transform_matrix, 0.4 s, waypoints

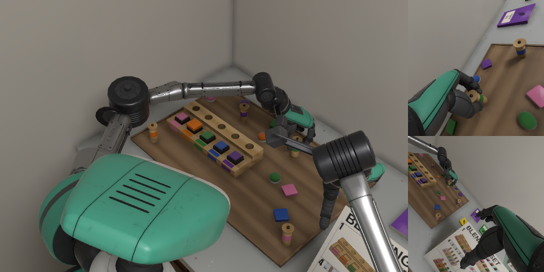R 418 -112 360, 0 -1 -100, 91 42 0, 96, tips 15 -12 123, 21 106 124, 4 106 125, -13 107 122, -28 104 102. L 682 238 61, -3 1 -100, -91 42 3, 15, tips 15 -31 124, 24 -60 126, 6 -62 125, -10 -42 56, -22 -42 51. Base. Camera -60 -443 1009, 40 61 -68, 83 -56 -2
right matrix: -0.416 0.909 0.002 0.418 0.909 0.416 -0.007 -0.112 -0.007 -0.001 -1.000 0.360; gripper: 0.096; thumb: 0.015 -0.012 0.123; index: 0.021 0.106 0.124; middle: 0.004 0.106 0.125; ring: -0.013 0.107 0.122; little: -0.028 0.104 0.102
left matrix: -0.423 -0.906 -0.028 0.682 -0.906 0.423 0.009 0.238 0.004 0.029 -1.000 0.061; gripper: 0.015; thumb: 0.015 -0.031 0.124; index: 0.024 -0.060 0.126; middle: 0.006 -0.062 0.125; ring: -0.010 -0.042 0.056; little: -0.022 -0.042 0.051
base: 0.000 0.000 0.000

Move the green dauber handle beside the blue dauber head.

right matrix: -0.416 0.909 0.001 0.418 0.909 0.416 -0.007 -0.112 -0.007 -0.002 -1.000 0.360
left matrix: -0.424 -0.906 -0.004 0.679 -0.906 0.424 0.004 0.235 -0.002 0.006 -1.000 0.046; gripper: 0.001; thumb: 0.015 -0.035 0.123; index: 0.024 -0.059 0.125; middle: 0.006 -0.060 0.124; ring: -0.010 -0.041 0.060; little: -0.021 -0.041 0.054
